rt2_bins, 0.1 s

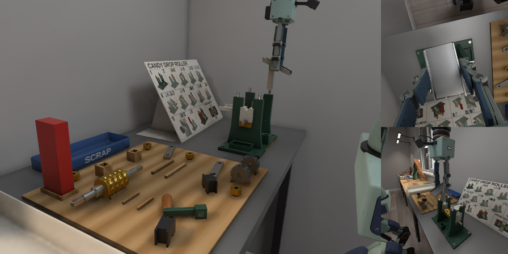R 338 -331 277, 1 1 -100, -6 100 1, 55. Base. Camera 150 548 312, 47 -84 -28, -87 -49 3

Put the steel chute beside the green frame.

0 128 128 118 129 129 128 174 128 128 128
